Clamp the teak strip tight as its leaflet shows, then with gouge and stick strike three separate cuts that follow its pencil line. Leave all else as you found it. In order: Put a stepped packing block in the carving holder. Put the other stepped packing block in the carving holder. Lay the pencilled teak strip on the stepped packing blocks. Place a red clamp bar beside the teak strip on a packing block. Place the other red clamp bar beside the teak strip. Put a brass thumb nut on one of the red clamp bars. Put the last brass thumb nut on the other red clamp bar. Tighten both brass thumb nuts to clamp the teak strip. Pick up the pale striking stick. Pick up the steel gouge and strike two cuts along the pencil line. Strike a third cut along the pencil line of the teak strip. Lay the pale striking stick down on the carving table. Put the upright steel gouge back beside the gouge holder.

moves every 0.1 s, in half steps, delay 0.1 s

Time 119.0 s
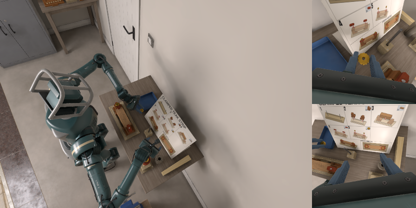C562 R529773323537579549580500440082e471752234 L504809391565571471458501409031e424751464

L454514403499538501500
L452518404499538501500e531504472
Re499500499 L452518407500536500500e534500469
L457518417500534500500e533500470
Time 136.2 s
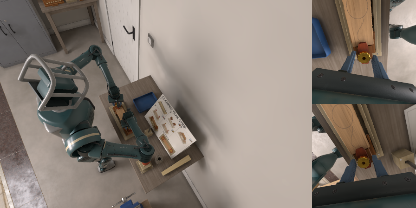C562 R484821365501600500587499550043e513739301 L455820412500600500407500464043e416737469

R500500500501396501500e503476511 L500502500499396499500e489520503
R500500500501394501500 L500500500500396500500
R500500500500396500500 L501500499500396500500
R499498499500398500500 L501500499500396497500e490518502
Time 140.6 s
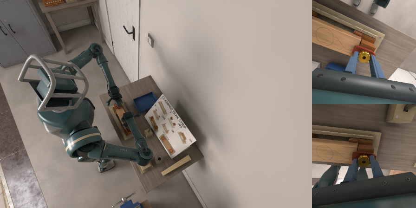C562 R483821364499600499562500422031e511748297 L455820412501600500450501586031e420729467

R505498507500606497500 L497500500503606503500
R506498505500604497500 L497502500503606503500
R506498505500604497500 L497502500503604503500
R506498505500604497500 L497502500503604503500
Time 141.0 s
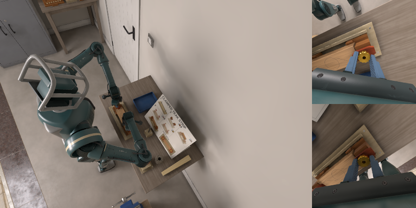C562 R483821364499600500489500401031e509752295 L455820411501600499526500597031e423724465

R506498505500598497500e494516497 L496502502503598503500
R507498504499562499500 L497500503501560501500
L497500503501522501500
R506498503
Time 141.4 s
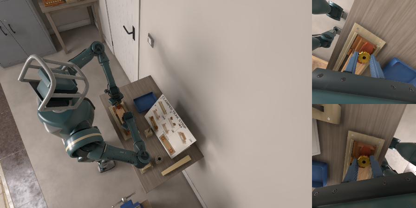C562 R483821364499600499445499417031e508755294 L455820411500600499567500574031e424721464

hold
R506498503501500499512 L497500503501498501512
hold
hold
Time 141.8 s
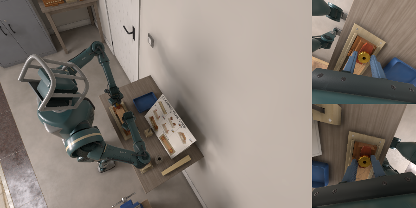C562 R484821365500600500444500417043e508755294 L454821412500600500567500574043e424721464

hold
R500502500499492499500 L501500499501492499500
R500500500500456500500 L501500499501456499500
R499500501500416500500 L500500500500418500500
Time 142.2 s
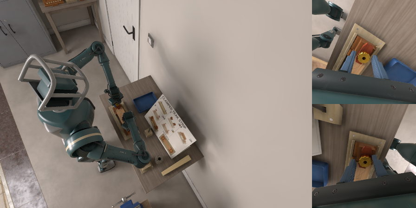C562 R484821365500600500457500410043e509754295 L455820411500600500556500583043e424722464

R500500500500400500500 L499500501499400499500e488516510
R499500499500396500500 L500500500499396499500
R500500500500396500500 L500502500499396499500
R500502500500396500500e510476512 L501502501500396500500
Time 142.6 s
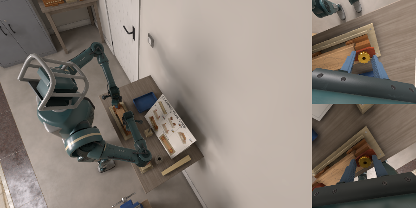C562 R484821365500600500532500405043e510750296 L454821411500600500483500599043e422726466

R500500500500396500500 L500500500500394500500e493516505
R500498500500396500500 L500500500500396497500
R500498500500396500500 L501498499500398497500
R499500501501396501500 L499500499499396499500
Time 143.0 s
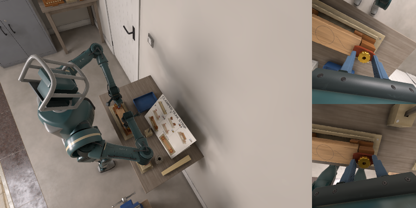C562 R484821365501600500590499456043e512745298 L455820411500600500418500557043e419731468

R500500500500398500500e505476510 L500500500499396499500
R500500500500396500500 L500500500499396499500
R500500500500396500500 L500500500499398499500e490520502
R500500500500398500500 L500502500500396500500
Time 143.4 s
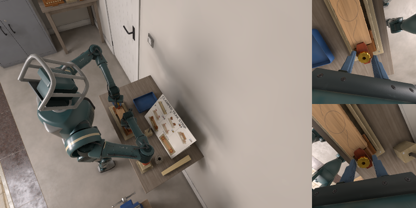C562 R484821365501600500595499532043e513740300 L454821412500600500401500483043e416736469

R500500500500396500500 L501500499500394500500
R499500499500394500500e505474513 L500500500499396499500e489522500
R500500500500396500500 L500500500500398497500
R500500500499396501500 L500500500500396497500
